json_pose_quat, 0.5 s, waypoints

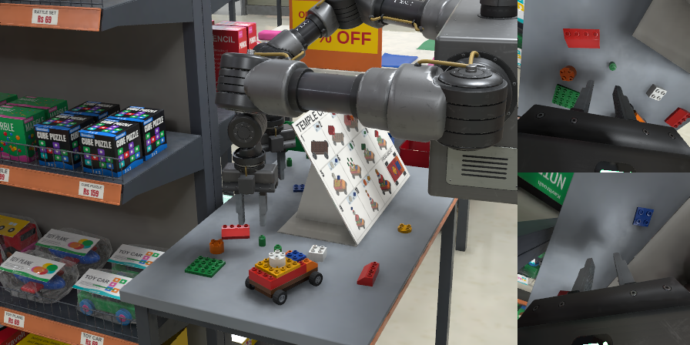R 564 -273 73, 0 0 -100, -77 -64 0, 35. L 524 -24 77, -1 0 -100, -99 -14 0, 35. Base. Camera -15 1354 788, 33 -87 -38, -94 -34 -4
{"right": {"position": [0.564, -0.273, 0.073], "rotation": [0.001, 0.906, -0.423, 0.000], "gripper": 0.035}, "left": {"position": [0.524, -0.024, 0.077], "rotation": [0.000, 0.756, -0.654, -0.004], "gripper": 0.035}, "base": [0.000, 0.000, 0.000]}

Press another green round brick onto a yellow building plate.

{"right": {"position": [0.573, -0.449, 0.071], "rotation": [0.002, 0.906, -0.424, 0.001]}, "left": {"position": [0.514, -0.052, 0.053], "rotation": [0.002, 0.766, -0.643, 0.000]}}
